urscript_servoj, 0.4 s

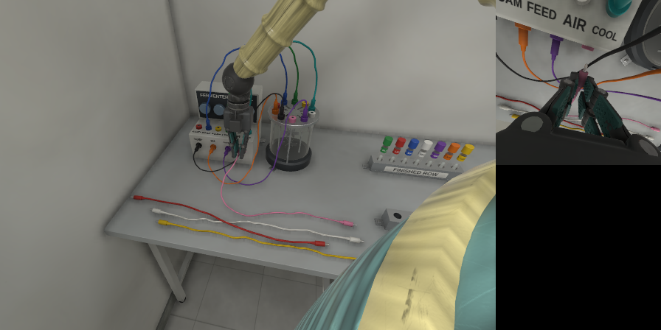R joints 127 2 26 96 -29 -41 66, 749 -7 119, -5 4 -100, -47 -89 -1, 12. Torso joints 661. Base. Camera 134 133 602, 73 -20 -66, -27 -96 -1
servoj([2.2232, 0.0372, 0.4505, 1.6772, -0.5100, -0.7145, 1.1569])
rq_move(227)
set_torso([0.661])
set_base([0.000, 0.000, 0.0000])

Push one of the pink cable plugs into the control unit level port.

servoj([2.1751, 0.0166, 0.4262, 1.6689, -0.5170, -0.6599, 1.1585])
rq_move(254)
set_base([0.000, 0.000, 0.0002])
